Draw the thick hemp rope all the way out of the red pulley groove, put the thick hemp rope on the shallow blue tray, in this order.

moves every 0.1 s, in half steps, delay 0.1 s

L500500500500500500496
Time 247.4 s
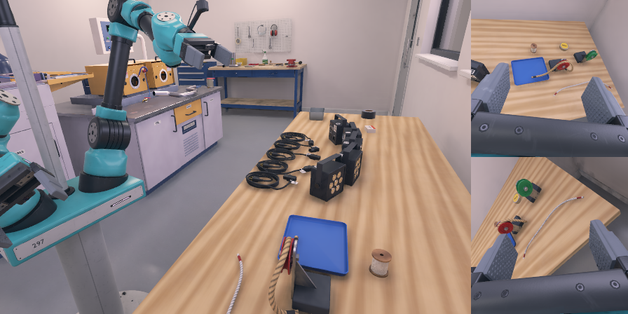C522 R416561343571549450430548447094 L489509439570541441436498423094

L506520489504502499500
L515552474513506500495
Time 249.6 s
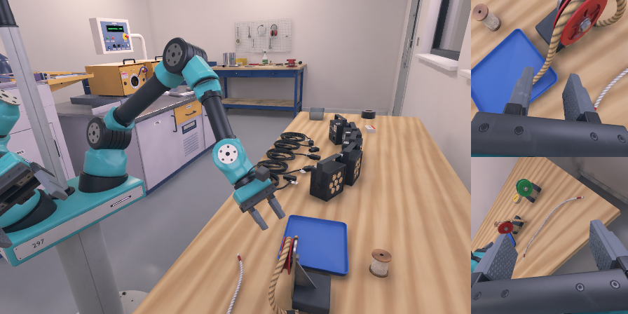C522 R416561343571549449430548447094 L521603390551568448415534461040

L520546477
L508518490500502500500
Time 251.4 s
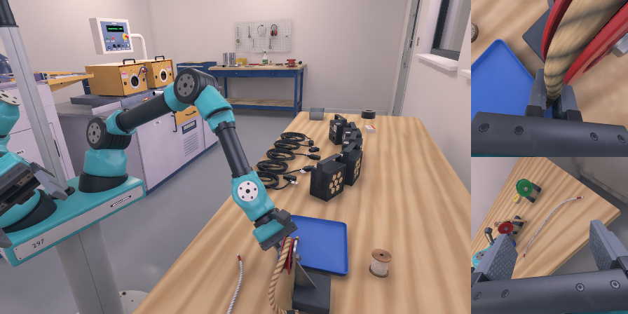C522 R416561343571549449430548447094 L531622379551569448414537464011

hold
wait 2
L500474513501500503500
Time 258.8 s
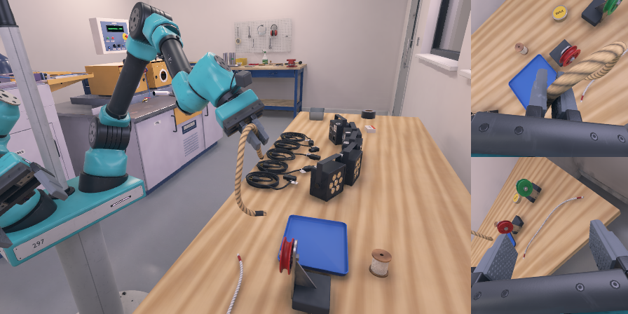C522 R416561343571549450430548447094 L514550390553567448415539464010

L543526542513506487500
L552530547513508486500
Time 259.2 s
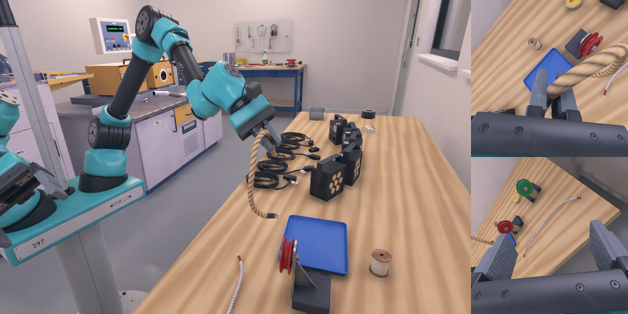C522 R416561343571549450430548447094 L523555399557567452418550472010

L570542568519510481500
L570542566519510481500
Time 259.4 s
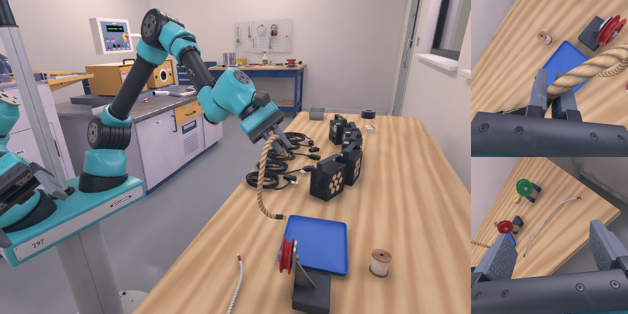C522 R416561343571549450430548447094 L530560406560566455421557478010

L569540566520510484500
L567542563520510484500
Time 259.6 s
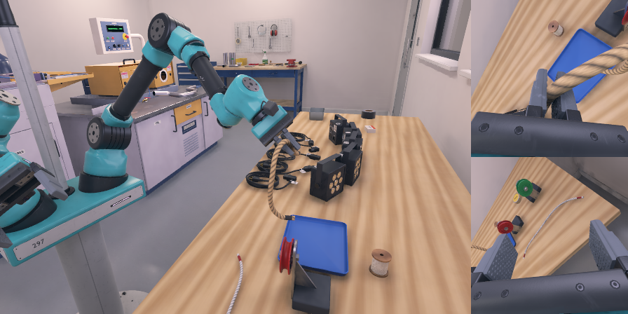C522 R416561343571549450430548447094 L538564413563565457424564486010

L563544557518510485500
L554548548517510487500
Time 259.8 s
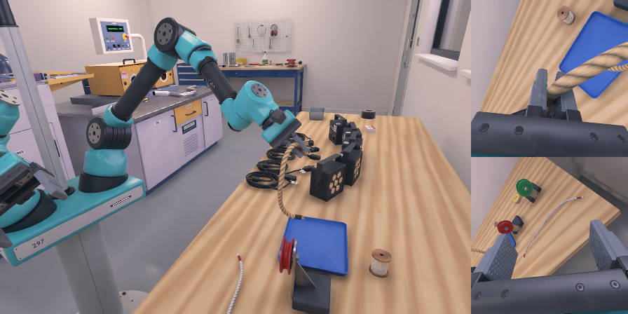C522 R416561343571549450430548447094 L545569420565564460428569494010

L540554532518512491500
L526554517515512494500
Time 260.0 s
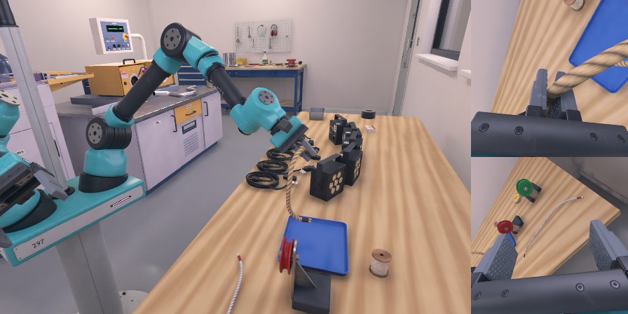C522 R416561343571549450430548447094 L552574425567564462432573502010

L514562503513510500500
L504564489510510501500
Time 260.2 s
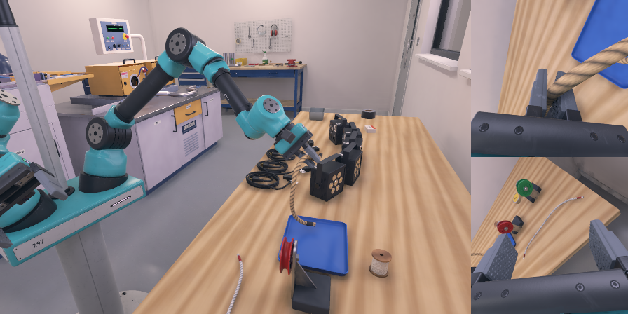C522 R416561343571549449430548447094 L555581427567564462434574510010

L493570472509510505500
L483572463506508508500
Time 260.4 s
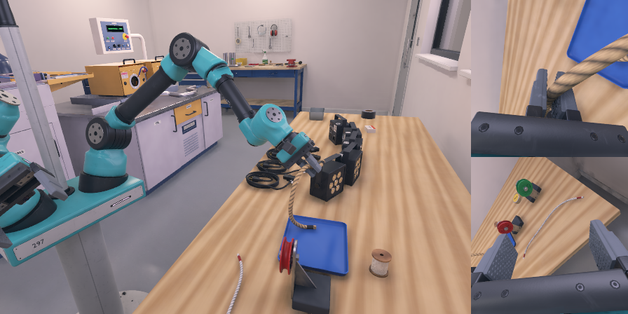C522 R416561343571549449430548447094 L555588426565566462434573515010

L479570455506508508500
L481566456506508508500
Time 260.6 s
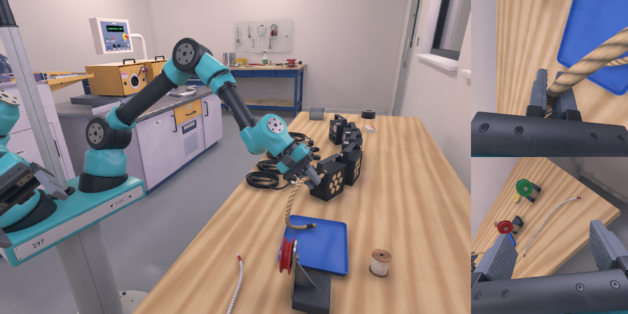C522 R416561343571549449430548447094 L554596422562569462432571519010

L483562452504508508500
L486560453503506505500
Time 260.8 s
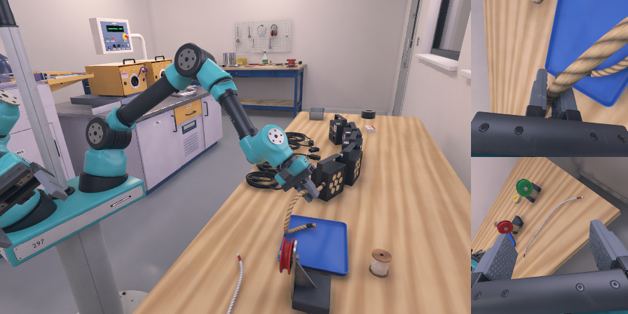C522 R416561343571549449430548447094 L552603417558572462431568523010

L489556456503506505500
L494552456503506503500
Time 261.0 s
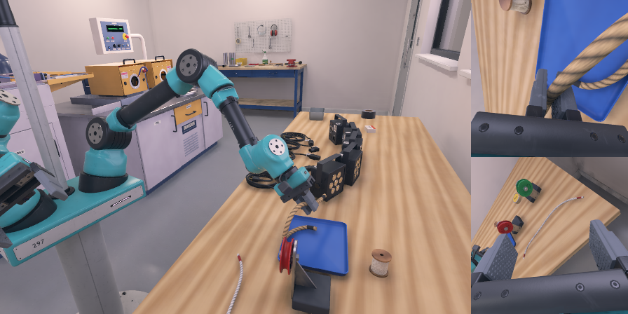C522 R416561343571549449430548447094 L550610412556574461430566525010

L496544461501504503500
L499538466499502502500
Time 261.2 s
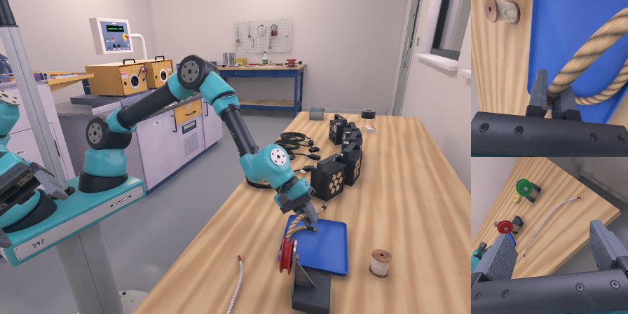C522 R416561343571549449430548447094 L549616407553575461429565528010

L501530473500502500500
L501524477500502500500
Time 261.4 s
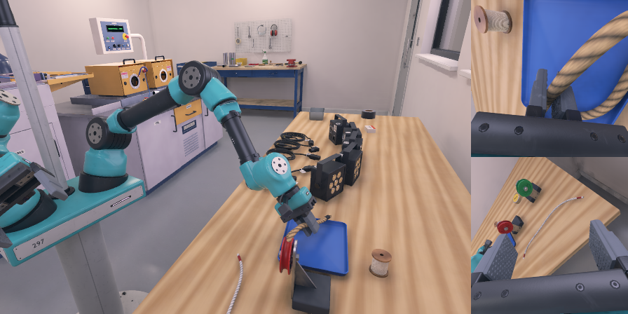C522 R416561343571549449430548447094 L549620403552575460429564528010

L499518485500502500500
L498514489
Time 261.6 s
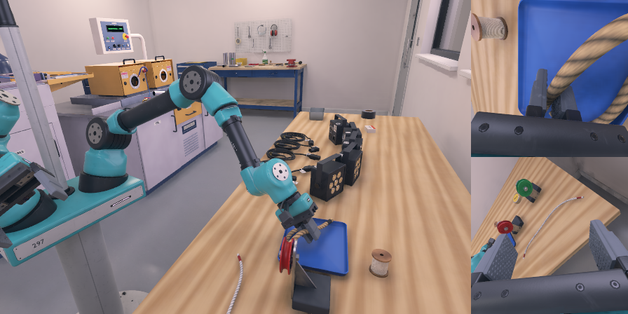C522 R416561343571549449430548447094 L549623401552575460429564529010

L500506494
hold
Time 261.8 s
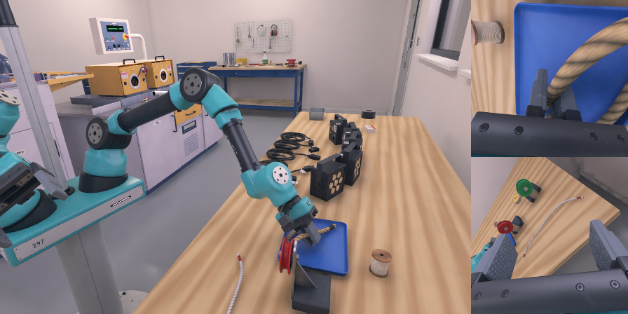C522 R416561343571549449430548447094 L549624400552575460429564529010

hold
L500500500
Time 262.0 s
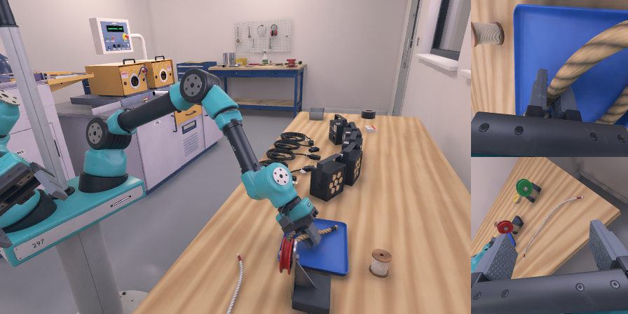C522 R416561343571549449430548447094 L549625399552575460429564529010

L500500500502500501518
hold
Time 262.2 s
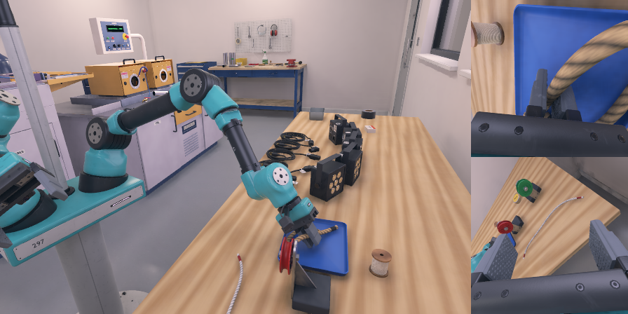C522 R416561343571549449430548447094 L549625399552575460429564529010

hold
hold
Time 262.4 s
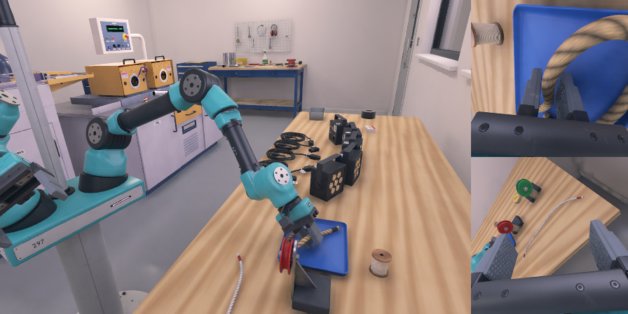C522 R416561343571549449430548447094 L549625399552576460429564530026

L497498501500500500509
L489482509
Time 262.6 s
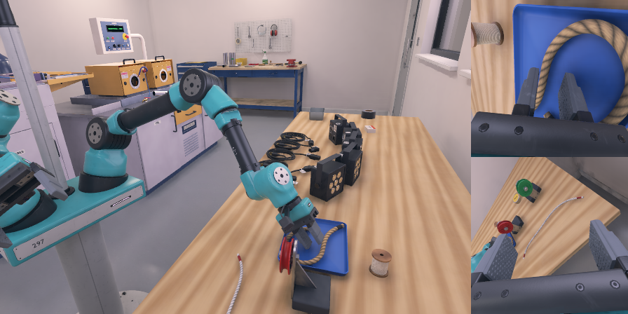C522 R416561343571549449430548447094 L549625399552576460429564530033

L477462518500500500510
L469448523
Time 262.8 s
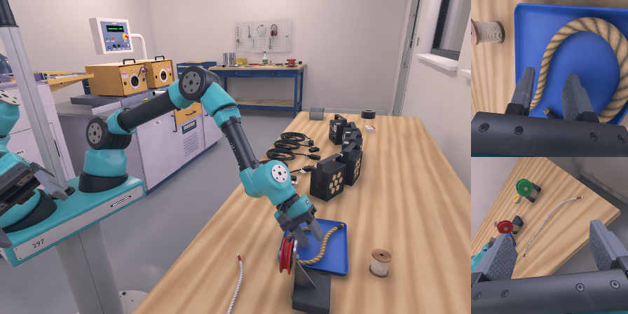C522 R416561343571549450430548447094 L547622401552576460429564530042

L466442526499502502512
L465430528
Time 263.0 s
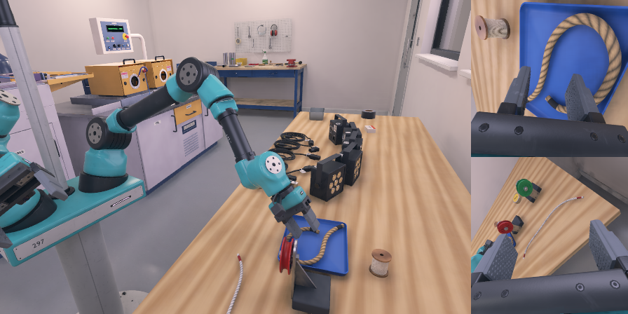C522 R416561343571549450430548447094 L544616403552576460429564530051

L466424526500500500515
L466422524499500497500
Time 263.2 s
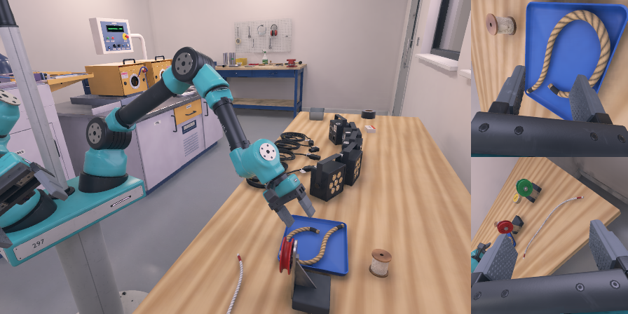C522 R416561343571549450430548447094 L540608406551576460429564530062

L468422525497500497513
L473424523497500497500
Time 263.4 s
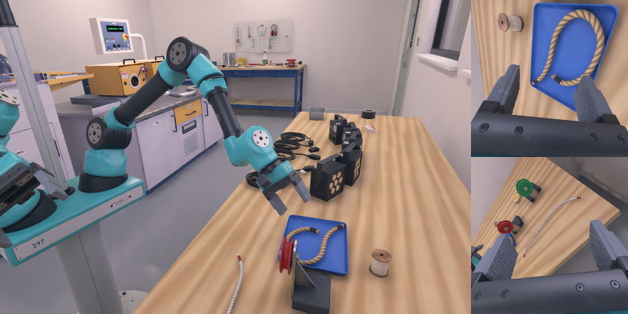C522 R416561343571549450430548447094 L536599409552575459430565529075

L478432516497500497500
L489462509
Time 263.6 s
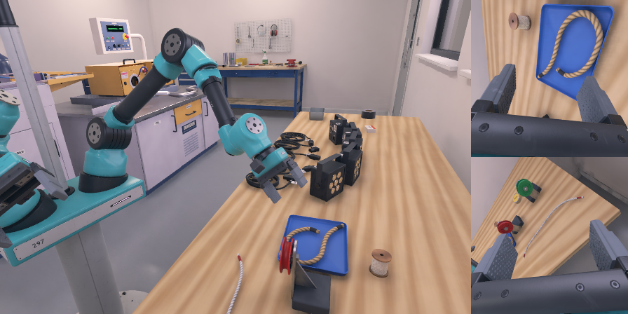C522 R416561343571549450430548447094 L533591411553573458431566528080

L497488503
L500500500
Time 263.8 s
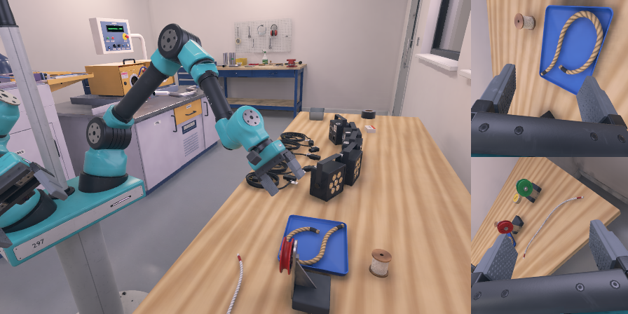C522 R416561343571549450430548447094 L532587412554573458431567528080

hold
hold
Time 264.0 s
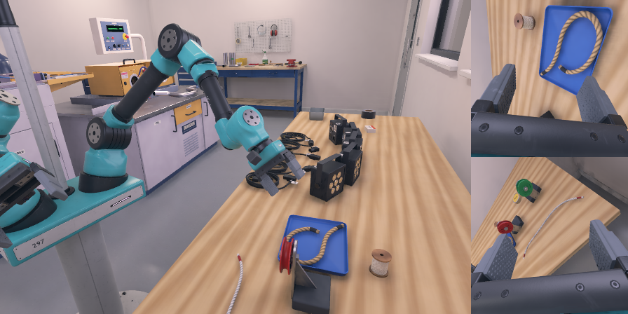C522 R416561343571549449430548447094 L532587412554573458431567528080

hold
hold
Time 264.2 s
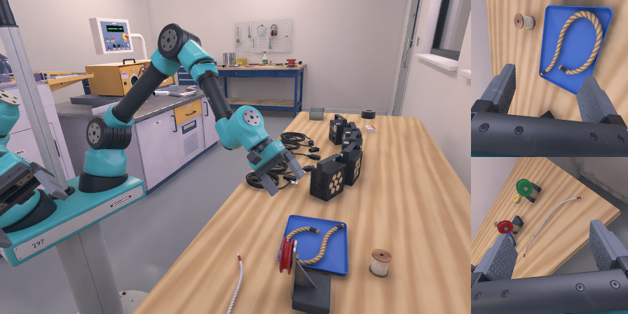C522 R416561343571549449430548447094 L532587412554573458431567528080

hold
hold
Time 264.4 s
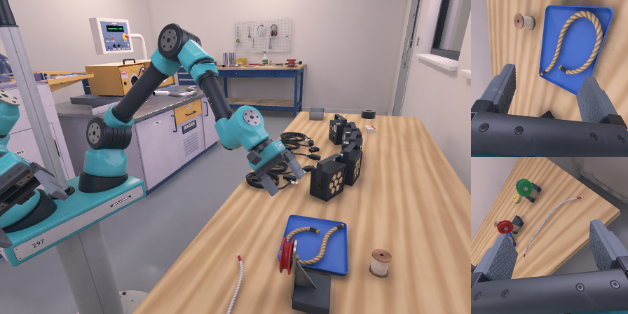C522 R416561343571549449430548447094 L532587412554573458431567528080

hold
hold
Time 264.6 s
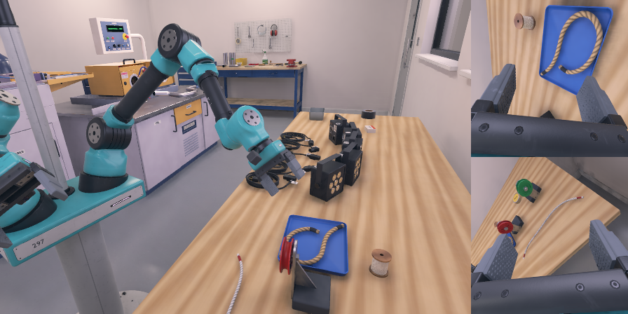C522 R416561343571549449430548447094 L532587412554573458431567528080

hold
